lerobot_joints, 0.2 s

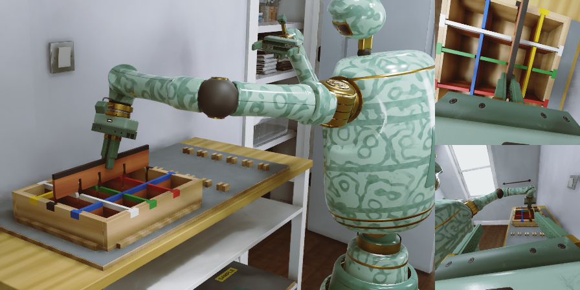R joints 64 23 -11 110 -92 96 -59, 431 -81 375, -17 98 -7, 98 17 10, 110. L joints 115 64 -106 73 -139 113 61, 536 568 130, 0 33 -94, 100 0 0, 7. Torso joints 264. Base. Camera -426 1535 556, 53 -81 -27, -83 -55 3
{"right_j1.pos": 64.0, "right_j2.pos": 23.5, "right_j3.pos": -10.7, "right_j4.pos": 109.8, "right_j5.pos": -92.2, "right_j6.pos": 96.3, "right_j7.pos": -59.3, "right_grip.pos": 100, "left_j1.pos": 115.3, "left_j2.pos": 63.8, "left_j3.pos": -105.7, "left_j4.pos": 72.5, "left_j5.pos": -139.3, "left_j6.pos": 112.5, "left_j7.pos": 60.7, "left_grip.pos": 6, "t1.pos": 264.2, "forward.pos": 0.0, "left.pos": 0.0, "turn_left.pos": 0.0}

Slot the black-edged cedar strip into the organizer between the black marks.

{"right_j1.pos": 64.0, "right_j2.pos": 23.5, "right_j3.pos": -10.7, "right_j4.pos": 109.8, "right_j5.pos": -92.2, "right_j6.pos": 96.3, "right_j7.pos": -59.3, "right_grip.pos": 100, "left_j1.pos": 113.9, "left_j2.pos": 64.1, "left_j3.pos": -105.3, "left_j4.pos": 73.0, "left_j5.pos": -139.0, "left_j6.pos": 111.1, "left_j7.pos": 62.0, "left_grip.pos": 0, "t1.pos": 264.2, "forward.pos": -0.1, "left.pos": 0.0, "turn_left.pos": 0.0}
